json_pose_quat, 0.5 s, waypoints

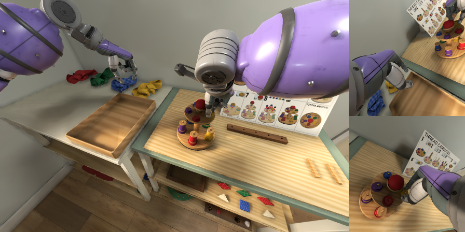R 520 9 169, -3 0 -100, 94 -34 -2, 8, tips 15 30 124, 16 60 125, 7 44 65, -10 43 57. L 535 344 231, 0 -1 -100, -86 51 0, 18, tips 15 -24 124, 15 -70 125, 6 -43 74, -10 -40 66. Base. Head 20 43. Camera 190 28 436, 69 24 -68, 33 -94 0
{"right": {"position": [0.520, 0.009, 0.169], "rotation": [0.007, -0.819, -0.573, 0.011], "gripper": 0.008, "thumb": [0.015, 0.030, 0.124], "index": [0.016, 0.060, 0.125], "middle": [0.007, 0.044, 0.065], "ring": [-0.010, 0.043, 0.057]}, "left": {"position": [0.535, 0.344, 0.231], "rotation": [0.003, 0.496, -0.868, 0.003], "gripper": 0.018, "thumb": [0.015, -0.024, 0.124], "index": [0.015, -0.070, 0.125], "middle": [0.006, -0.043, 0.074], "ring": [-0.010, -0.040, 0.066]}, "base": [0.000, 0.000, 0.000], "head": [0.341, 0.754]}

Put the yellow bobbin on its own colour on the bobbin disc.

{"right": {"position": [0.520, 0.009, 0.158], "gripper": 0.000, "thumb": [0.017, 0.037, 0.122], "index": [0.017, 0.054, 0.124], "middle": [0.007, 0.045, 0.065], "ring": [-0.010, 0.042, 0.058]}, "left": {"gripper": 0.017, "middle": [0.006, -0.043, 0.073], "ring": [-0.010, -0.040, 0.065]}}
